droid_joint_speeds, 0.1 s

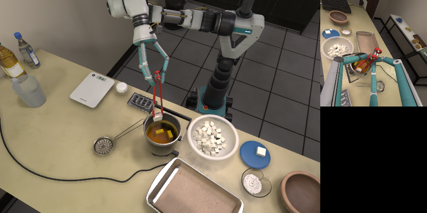R joints 128 62 -86 67 -71 79 -109, 695 -365 402, 66 37 -65, 49 -87 0, 11, tips 0 -26 198, 4 2 198, -4 3 199. Torso joints 280. Base. Camera 1233 -253 1040, -57 -9 -82, -20 98 3

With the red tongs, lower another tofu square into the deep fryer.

[-0.05, -0.15, 0.00, -0.14, -0.01, -0.06, -0.01, 0.86, 0.000, 0.000, 0.000, 0.000, 0.000, 0.000, 0.000, 0.000, 0.000, 0.000, 0.000, 0.000, 0.00]
